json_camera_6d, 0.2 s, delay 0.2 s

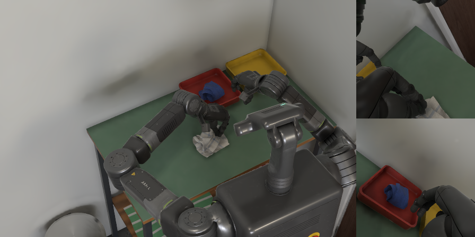R 223 -84 2001, -10 50 86, -50 -77 40, 46, tips 15 16 124, 24 77 125, 6 78 125, -10 41 66, -21 39 60. L 138 46 1941, 5 63 77, -91 35 -22, 0, tips 16 -42 126, 24 -47 124, 8 -51 127, -10 -41 58, -21 -40 53. Base. Camera 1588, -1 -65 -76
{"right": {"position": [0.223, -0.084, 2.001], "rotation": [-0.863, 0.387, -0.325, -0.496, -0.773, 0.397], "gripper": 0.046, "thumb": [0.015, 0.016, 0.124], "index": [0.024, 0.077, 0.125], "middle": [0.006, 0.078, 0.125], "ring": [-0.010, 0.041, 0.066], "little": [-0.021, 0.039, 0.060]}, "left": {"position": [0.138, 0.046, 1.941], "rotation": [0.406, 0.695, -0.594, -0.912, 0.346, -0.219], "gripper": 0.000, "thumb": [0.016, -0.042, 0.126], "index": [0.024, -0.047, 0.124], "middle": [0.008, -0.051, 0.127], "ring": [-0.010, -0.041, 0.058], "little": [-0.021, -0.040, 0.053]}, "base": [0.000, 0.000, 0.000]}

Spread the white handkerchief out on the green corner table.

{"right": {"position": [0.223, -0.084, 2.001], "rotation": [-0.863, 0.386, -0.326, -0.496, -0.773, 0.397], "gripper": 0.046, "thumb": [0.015, 0.016, 0.125], "index": [0.024, 0.078, 0.125], "middle": [0.006, 0.078, 0.125], "ring": [-0.010, 0.041, 0.065], "little": [-0.021, 0.039, 0.060]}, "left": {"position": [0.135, 0.042, 1.937], "rotation": [0.414, 0.690, -0.593, -0.908, 0.357, -0.219], "gripper": 0.000, "thumb": [0.017, -0.069, 0.114], "index": [0.020, -0.037, 0.120], "middle": [0.004, -0.035, 0.119], "ring": [-0.010, -0.043, 0.056], "little": [-0.022, -0.042, 0.051]}, "base": [0.000, 0.000, 0.000]}
